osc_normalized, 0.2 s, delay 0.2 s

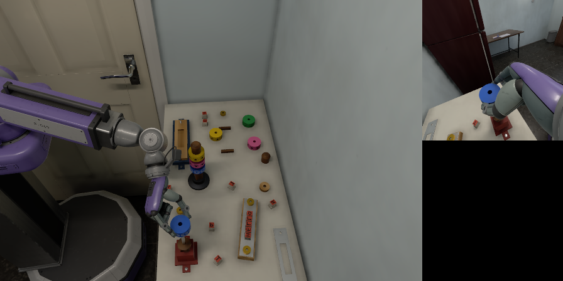R 547 -389 210, 55 -52 -66, -69 -73 0, 23, tips 15 16 122, 15 75 123, 7 33 70, -8 29 64, -18 30 57. Base. Camera 590 -755 982, 8 63 -77, 99 -15 -2

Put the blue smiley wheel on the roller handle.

[-0.005, -0.001, -0.218, 0.000, 0.000, 0.000, 0.82, 0.000, 0.000, 0.000, 0.000, 0.000, 0.000, 0.000, 0.000, 0.000, 0.000, 0.000, 0.000, 0.000, 0.000, 0.000, 0.000, 0.000, 0.000]
